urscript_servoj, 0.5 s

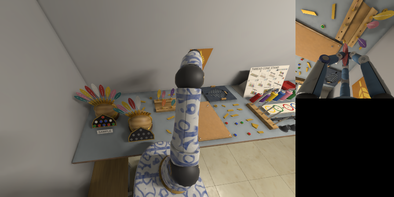R joints 4 37 -27 73 17 73 -31, 569 -193 1092, 2 -1 -100, 100 0 2, 0, tips 0 -6 146, 4 5 145, -5 5 145. Torso joints 587. Base. Camera 18 142 1609, 67 -7 -74, -11 -99 0
servoj([0.0733, 0.6405, -0.4745, 1.2708, 0.2889, 1.2774, -0.5487])
rq_move(255)
set_thumb([0.000, -0.006, 0.146])
set_index([0.004, 0.005, 0.145])
set_middle([-0.005, 0.005, 0.145])
set_torso([0.587])
set_base([0.000, 0.000, 0.0000])

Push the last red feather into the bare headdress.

servoj([-0.0835, 0.3107, -0.4927, 1.5932, 0.1855, 1.2852, -0.4468])
rq_move(143)
set_thumb([0.000, 0.034, 0.109])
set_index([-0.036, -0.021, 0.088])
set_middle([0.036, -0.021, 0.089])
set_base([0.000, 0.000, -0.0004])
